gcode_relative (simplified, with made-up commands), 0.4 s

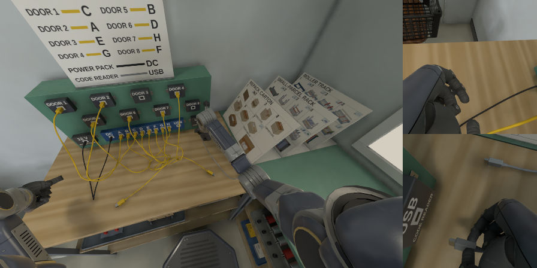R 637 -84 65, 42 55 -72, 7 -81 -58, 0, tips 17 34 107, 19 55 108, 6 44 63, -10 41 56, -22 42 51. L 391 472 173, 71 -23 -66, 10 -91 41, 14, tips 17 -27 107, 17 -68 108, 7 -43 74, -10 -40 66, -22 -39 59. Base. Head -9 48. Camera 111 -12 648, 66 -11 -74, -16 -99 0

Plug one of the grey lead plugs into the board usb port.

T1 G91 G1 X-2.0 Y75.8 Z14.6 A29.0 B3.0 C0.9 S0.2
T1 M100 (thumb) 0.9 5.9 -4.6
T1 M100 (index) 1.1 -4.5 -4.6
T1 M100 (ring) -0.2 1.3 -0.6
T2 G91 G1 X0.0 Y0.0 Z0.0 A0.0 B0.0 C0.0 S13.8
